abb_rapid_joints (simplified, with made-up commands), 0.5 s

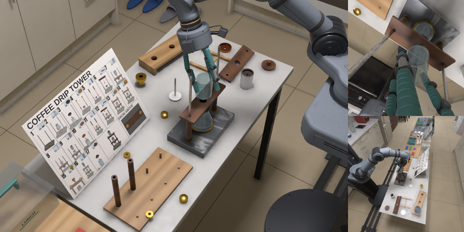R joints 26 -55 43 72 -14 102 -83, 471 178 241, -42 11 -90, 87 -23 -43, 65. Torso joints 770. Base. Camera -74 1192 1369, 37 -55 -74, -83 -56 0
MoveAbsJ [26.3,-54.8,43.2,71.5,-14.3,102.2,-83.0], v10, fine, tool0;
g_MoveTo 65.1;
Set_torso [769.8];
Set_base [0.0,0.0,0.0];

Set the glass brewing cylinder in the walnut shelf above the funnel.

MoveAbsJ [27.7,-56.6,45.0,71.9,-13.1,99.6,-82.1], v40, fine, tool0;
g_MoveTo 62.3;
Set_base [0.0,0.2,0.0];
